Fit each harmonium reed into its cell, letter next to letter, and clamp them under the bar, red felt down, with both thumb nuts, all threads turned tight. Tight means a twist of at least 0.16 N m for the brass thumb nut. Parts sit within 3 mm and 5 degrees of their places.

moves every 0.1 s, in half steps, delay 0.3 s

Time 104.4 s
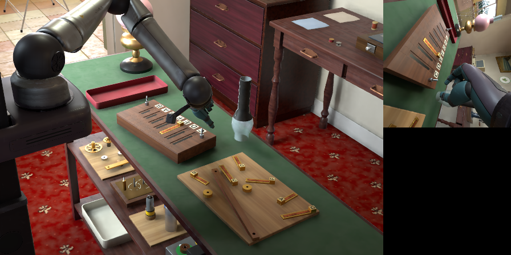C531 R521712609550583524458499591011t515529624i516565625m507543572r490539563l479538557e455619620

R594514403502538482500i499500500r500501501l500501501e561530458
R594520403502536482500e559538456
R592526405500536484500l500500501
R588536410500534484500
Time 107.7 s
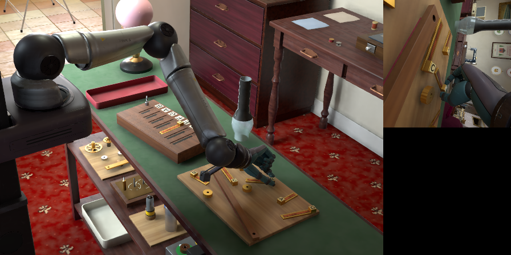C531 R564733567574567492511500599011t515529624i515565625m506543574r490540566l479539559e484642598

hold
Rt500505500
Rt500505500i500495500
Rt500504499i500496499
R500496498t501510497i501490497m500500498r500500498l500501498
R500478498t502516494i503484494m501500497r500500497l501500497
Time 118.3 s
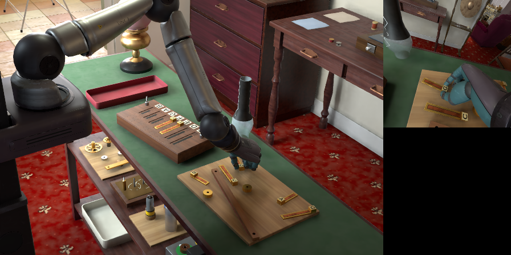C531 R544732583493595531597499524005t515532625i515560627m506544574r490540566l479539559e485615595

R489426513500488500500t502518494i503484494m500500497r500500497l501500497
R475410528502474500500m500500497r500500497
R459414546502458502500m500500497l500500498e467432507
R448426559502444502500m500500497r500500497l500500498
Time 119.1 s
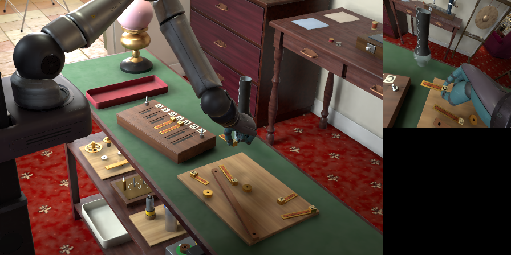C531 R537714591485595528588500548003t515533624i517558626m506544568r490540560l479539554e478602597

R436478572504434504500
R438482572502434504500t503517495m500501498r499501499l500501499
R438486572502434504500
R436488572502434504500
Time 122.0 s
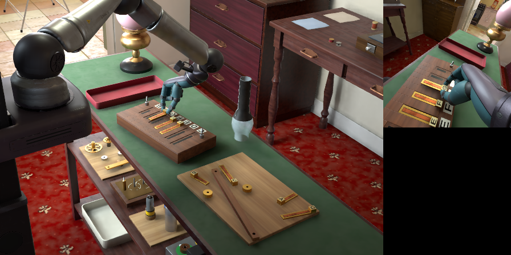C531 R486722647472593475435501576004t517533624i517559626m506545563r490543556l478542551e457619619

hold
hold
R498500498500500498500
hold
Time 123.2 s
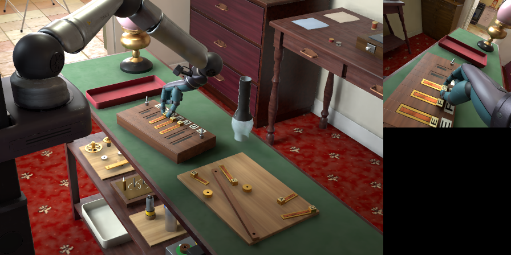C531 R486725647473593476436501577004t517533624i518558625m506545563r490543556l478542551e458621619

R498502496t500497500i500504500
R498484496t500496500i500505500
R501464492500502500500
R509448469498514502500i499504500m500500501r500500501l500500501
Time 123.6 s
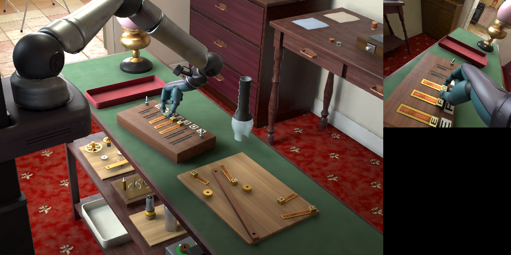C531 R486725647473593476436501577006t517531624i518558625m506545563r490543556l478542551e458621619

R518448440498530504500t499501500m500499505r500498503l500498504
R529460411495548508500t499501500i498502500m500499506r500497504l500499503
R535472393497558510500m500500506r500498506l501498505
R538484383497562512500t499500500m500500503r500499504l500500503
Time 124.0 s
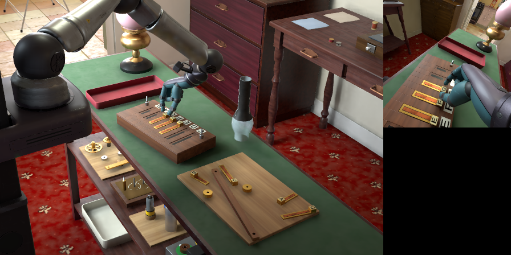C531 R487721646472593476438501578011t517528624i517563625m506545563r490543556l478542551e457617619

R538490381497562512500m500500502l500500503
R536494381497564512500m500500502r500500502l500500502
R536498381499564512500m500500502r500500502
R535502379501564510500m500500502r500500502
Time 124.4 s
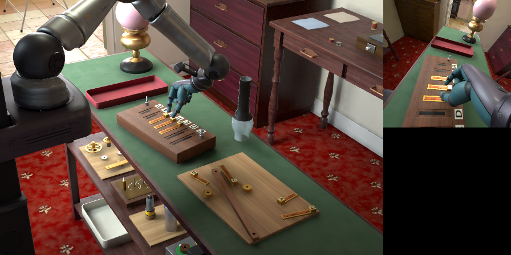C531 R492715630462591485464501593011t516529624i516565626m506544569r490540562l478540556e462608613

R537506377501564510500m500500502r500500502l501500501e564504442
R537508377501564510500m500500502e565510438
R535512379503562512500m500500502e567516433
R533518379505562511500l500499501e568522427
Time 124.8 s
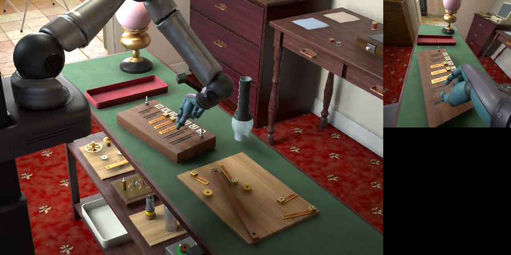C531 R499715608452588503506500600011t515528624i516565626m506544571r490540565l478540558e475605602

R530524380505562511500m500500501
R529530390505558509500
R524534404505550507500
R517538429504538504500
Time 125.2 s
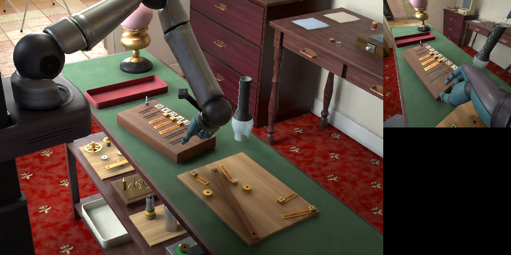C531 R504716591450584520538500593011t515528624i516565626m507544573r490540566l479540559e484607593

R511540451502526502500
R505530474502514502500
hold
hold
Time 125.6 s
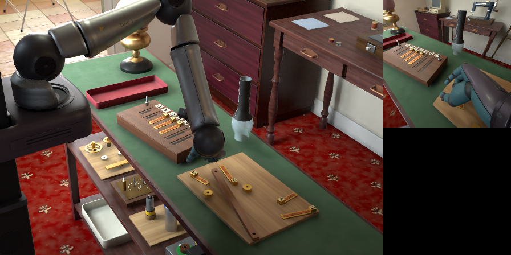C531 R509722575455581537564500576011t515528624i516565626m507544574r490540566l478539559e493613581

hold
hold
hold
hold
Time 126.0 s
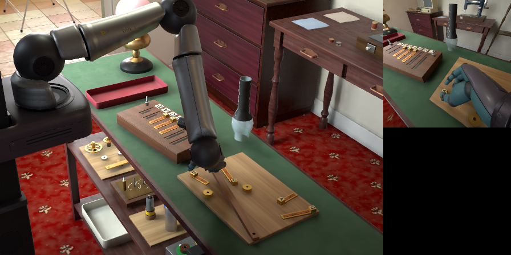C531 R510726572457581541569500572011t515528624i516565626m507544574r490540566l478539559e496616577

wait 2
R500512500500500498500
R500524498
R498532498
R498530498
R498522500
R498516500
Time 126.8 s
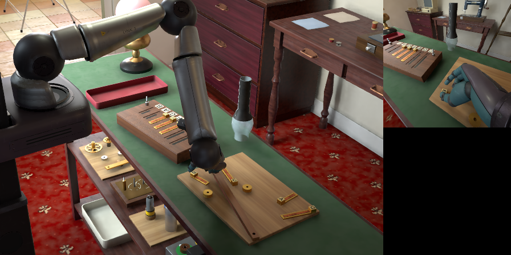C531 R511727572458581541569500572011t515528624i516565626m507544574r490540566l478539559e496617577

hold
hold
hold
hold
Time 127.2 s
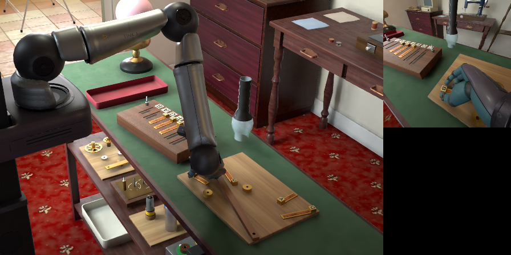C531 R510732572458581541569500572011t515528624i516565626m507544574r490540566l478539559e497621576

Rt500505500i500495500
R500500498
Ri500495500
Rt499504500i500494500
R498500500t500503499i501495499
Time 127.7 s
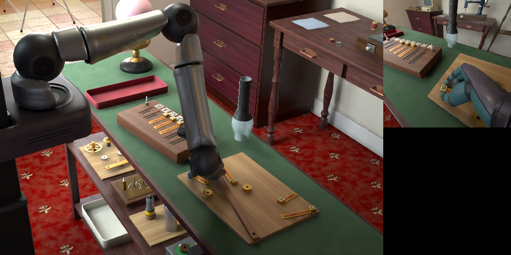C531 R510732572458581541569500572006t515532624i516562626m507544574r490540566l478539559e497621576

R498496500t501509497i502490496m500500498r500500498l500501498
R498478500t501516494i503484493m500500497r500500497l501500497
R496456504500502500500t501517494l501501497
R488432521500512500500t501517494i502485494m500500497r500500497l501501497e475436530
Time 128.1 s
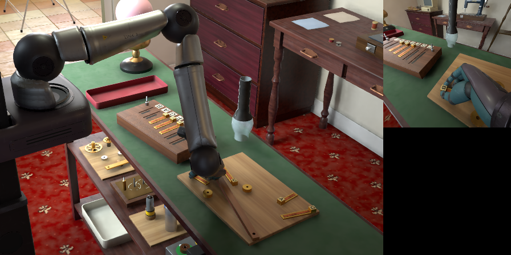C531 R511732572458581541569500572005t515532625i516560626m507544574r490540566l478539559e497621576

R475422546498526500500m500500497r500500497
R462426577498542498500t502516495m500500497l500500498
R452438600500554498500i503484494m500500497r500500497l500500498
R444454611500562498500e418412570
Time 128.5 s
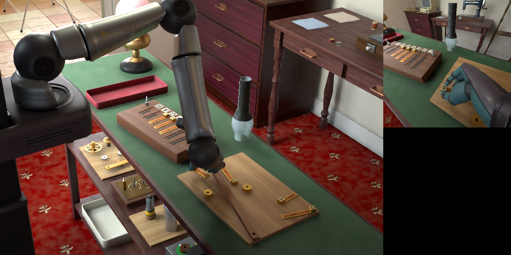C531 R510725574459581542572500570003t515534624i516559625m507544570r490540562l479540556e496616577

R442464613500564500500m500500497r500501497l500501498e408422575
R440474614498564500500e398434578
R442480615498566500500m500500497l500501498e383442580
R442484615498566500500m500500497r499501499e369450583
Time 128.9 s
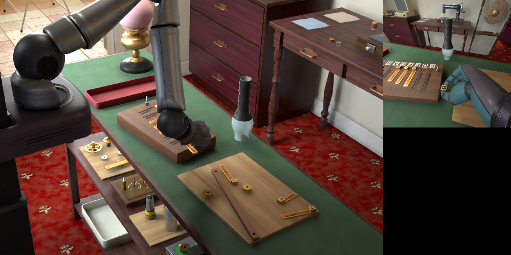C531 R503715591475582552590499544003t515534624i516559625m507544567r490540559l479540553e485599588

R442486613498566500500e353458579
R445490609500562500500e346466573
R447494605500560500500t503516494m500501499r500501499
R452498598500556500500e340490554
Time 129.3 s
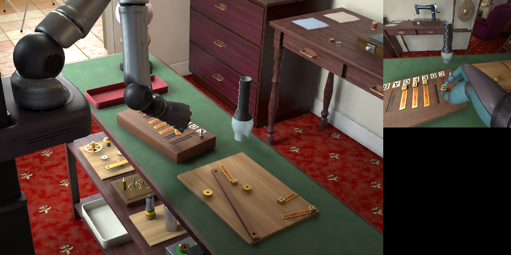C531 R494712611496582557600499507003t515534624i516559625m507544563r490541557l478541551e466589601

R454498592500552502500e347500543
R457500588500548500500e364508532
R459502588502548500500e411512521
R459506590502548500500e473516513
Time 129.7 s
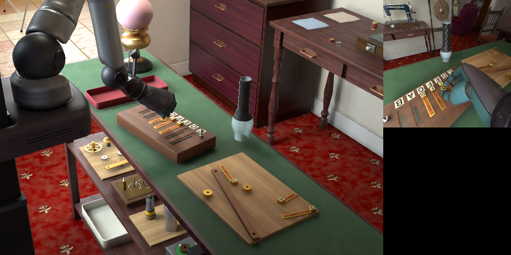C531 R486711629516583554596499474003t516534624i516559625m507545562r490542556l478541551e440584612

R459512588502550502500e511524513
R459518584500550502500
R462524577498546504500
R466530561498538504500
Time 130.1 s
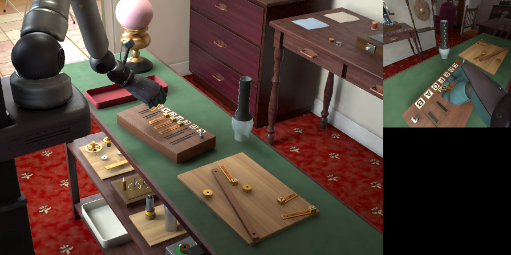C531 R479712644530582548586499448003t516534624i516559625m507545562r490542556l478541551e423586616

R478530540498526502500
R488522519500514502500
hold
hold
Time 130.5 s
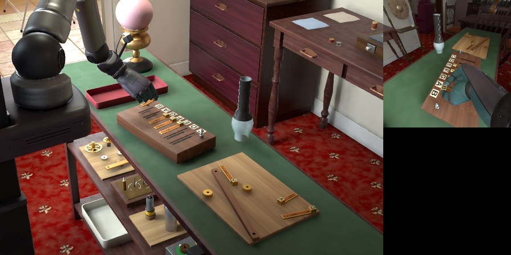C531 R473716657540583538570500428003t516534624i516559625m507545562r490542556l478541551e426593620

hold
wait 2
R502496498
hold
hold
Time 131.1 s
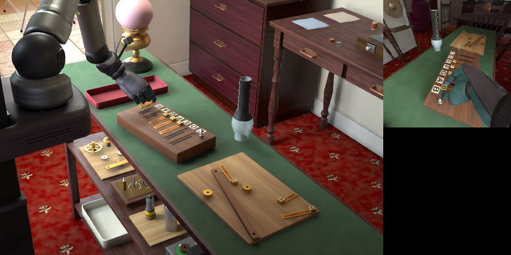C531 R472718659541584537567500426003t516534624i516559625m507545562r490542556l478541551e427597622

hold
R500508496500506500500
R501520494500510502500
R501526494500510504500
R500526496
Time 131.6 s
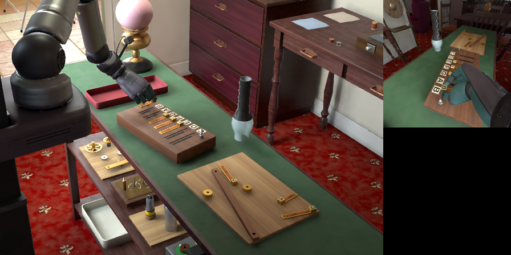C531 R473718659541584536566500425003t516534624i516559625m507545562r490542556l478541551e427597622

R500520496
R500518496
R500514498
R500510498
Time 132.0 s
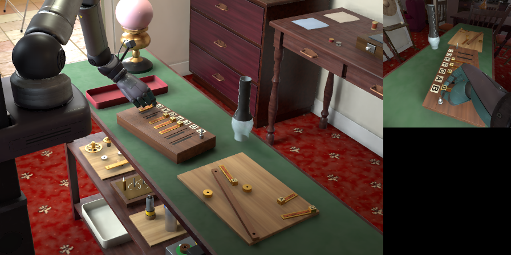C531 R473723658541584534563501422003t516534624i516559625m507545562r490542556l478541551e429601623

hold
hold
Rt502512497i501488496
R500502498t501504499i501496499
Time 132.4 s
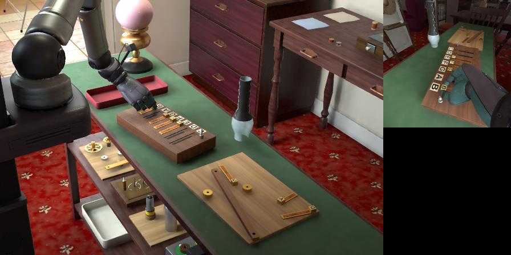C531 R473725658541584535563501422003t516534624i516559625m507545562r490542556l478541551e429603624

Rt500499500i500501500
R498498498t500497500i500503500
R500478496
R503458490
R525442468495500506500i500502500m500500501r500500501e517442474
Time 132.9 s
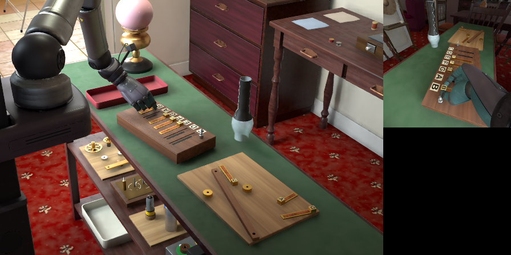C531 R473725658541584535563501422005t516533624i517560625m507545562r490542556l478541551e429603624

R548442441491500513500m500499505r500498503l500499504e540432462
R577450411484500520500t499499500i499502500m500499506r500498506l500499503e568428449
R596462389479500524500m500500506r500499504l501498506e587434441
R605472378477500526500m499500504r500500503l501499504e597446434
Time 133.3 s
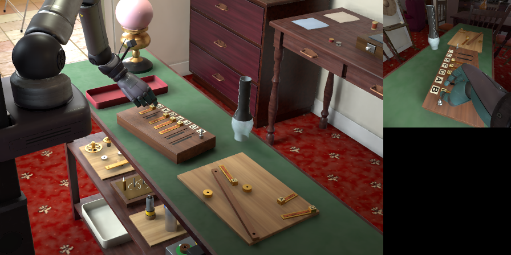C531 R475719656540586533563501422009t516530624i516563625m507545563r490542557l478541551e432595620

R607480374477500528500m499501504r500500502l500500503e598456430
R608484372477500528500t500499500m500500502r500500502l500500502e598466428
R610488373477500528500m500500502r500500502e596476425
R610492373477498528500m500500502r500500502e594486423
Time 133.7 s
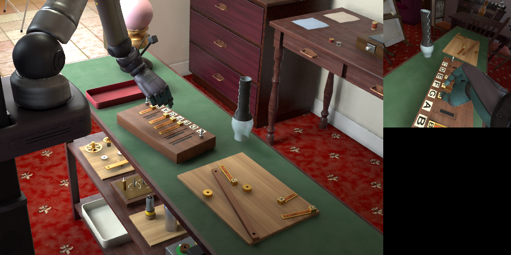C531 R488713640529593524563501422010t515530624i515564625m507544569r490540562l479539557e443586612

R610496373477498528500r500500502l500500501e592496423
R610498373477498528500m500500502r500500502e590506423
R608500372477500528500e586516424
R610502373477500530500e584526426
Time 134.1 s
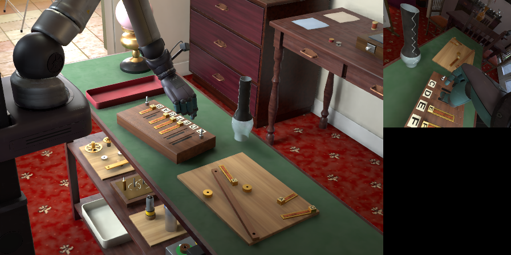C531 R507711619513599511563501422010t515529624i515565625m506544572r490540564l478539559e460582600

R610504373477500528500m500499501
R610508373477498528500
R608512372475498528500
R608516372475498528500
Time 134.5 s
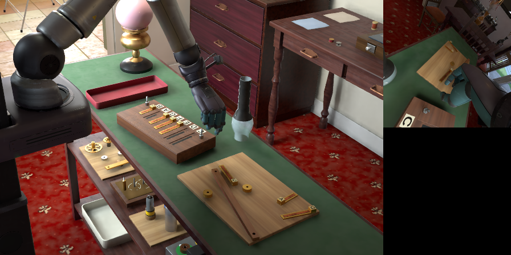C531 R525712597496600498563501422010t515529624i515565625m506544573r490540566l478539559e475583587

R607518374477498528500e566582444
R605524376477498528500e561596450
R603530378477498526500e557612454
R592536389479498524500e550622461
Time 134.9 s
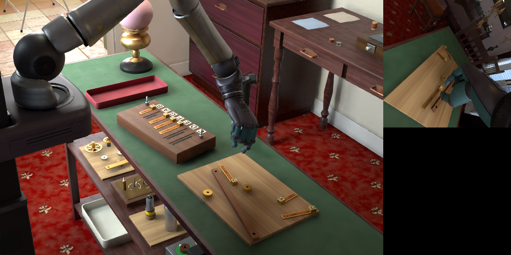C531 R543713575479596484564500423010t515529624i515565625m506543574r490540566l478539559e488592575

R578540403482500520500e540626464
R557542431486500515500
R537542456491498509500
R518530478
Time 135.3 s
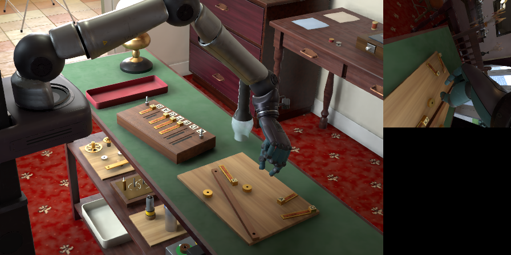C531 R561718554464589471564501423010t515529624i515565625m506543574r490540566l478539559e498610567

hold
hold
hold
hold
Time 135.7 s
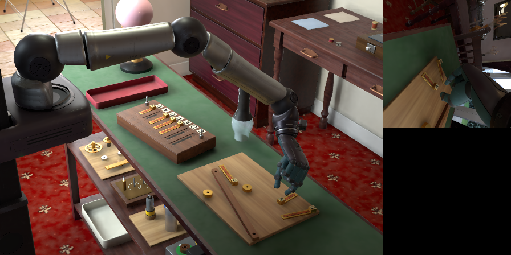C531 R569725545458584466564501423010t515529624i515565625m506543574r490540566l478539559e502626563

hold
hold
R496498500
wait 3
R498512500
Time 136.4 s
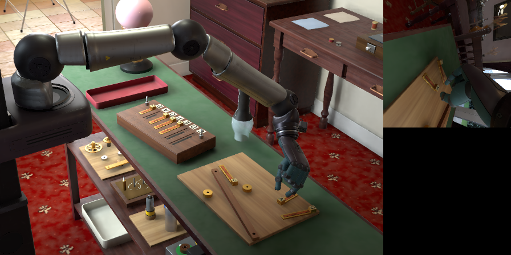C531 R569725545458584465564501424010t515529624i515565625m506543574r490540566l478539559e502627563

R496526500498502498500
R496534500
R496530498
R498522498500500500500
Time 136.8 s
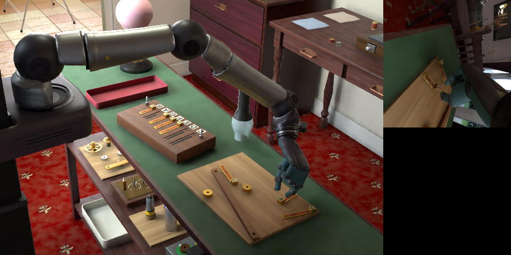C531 R569726545458584465564500424010t515529624i515565625m506543574r490540566l478539559e502627563

R498516500
R498508500
hold
hold
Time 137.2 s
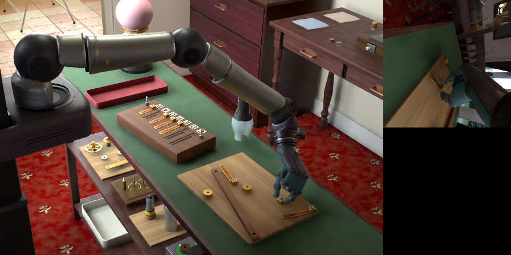C531 R569732544458584465564500423010t515529624i515565625m506543574r490540566l478539559e502633563

hold
Rt500504500i500496500
R498500500
Ri500496500
R498498500t500503500i501495500
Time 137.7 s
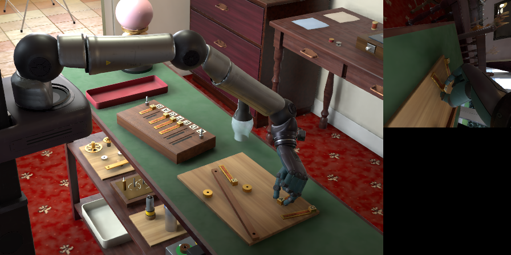C531 R569732545458584465564500423010t515529624i515565625m506543574r490540566l478539559e502634563

R498498500t500501500i500498499
R498496500t501507498i501492497m500500498r500500498l501500499
R498478498t501514496i502487495m500500497r500500497l501500497
R496456502500498500500t502516495i503485495
